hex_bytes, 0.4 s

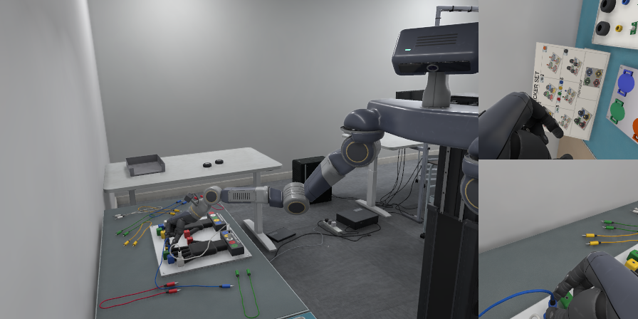R -277 607 1152, -29 83 -47, -86 -1 52, 0, tips 14 37 125, 16 59 127, 6 45 64, -10 43 57, -22 42 52. L 359 375 352, 1 77 -64, 100 0 2, 12, tips 15 -28 124, 15 -66 126, 7 -43 74, -10 -40 66, -21 -39 60. Base. Camera 1451, -1 25 97, 100 4 0

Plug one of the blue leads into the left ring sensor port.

7F07FA81B8037F1802FFF80282A7E88057D87EA800800800800800800800800800800800800800800800DFD800800800800800800800800800800800800800800800800800800
